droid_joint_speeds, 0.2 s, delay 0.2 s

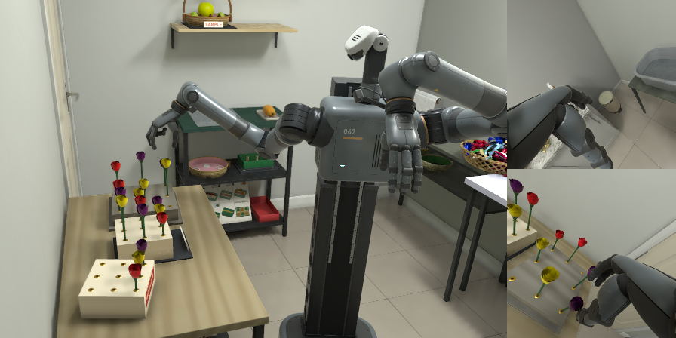R joints -51 15 100 109 62 -89 -6, -169 -688 228, 1 -1 -100, 28 -96 1, 56, tips 17 10 124, 27 83 125, 6 83 125, -13 40 67. L joints 103 42 -57 87 -107 98 -115, 526 -53 431, 0 0 -100, -100 0 0, 96, tips 17 13 122, 29 -106 123, 6 -107 125, -18 -107 121. Torso joints 673. Base. Camera 1461 -362 828, -92 1 -39, -1 100 4

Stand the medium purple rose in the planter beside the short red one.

[0.41, -0.10, 0.04, -0.08, -0.35, 0.01, -0.28, 0.57, 0.000, 0.016, 0.000, -0.002, -0.022, 0.000, 0.000, -0.020, 0.000, 0.000, 0.000, 0.000, -0.01, 0.00, 0.00, 0.01, 0.00, -0.01, 0.00, 0.00, 0.000, 0.000, 0.000, 0.000, 0.000, 0.000, 0.000, 0.000, 0.000, 0.000, 0.000, 0.000, 0.004, 0.000, 0.000, 0.00]
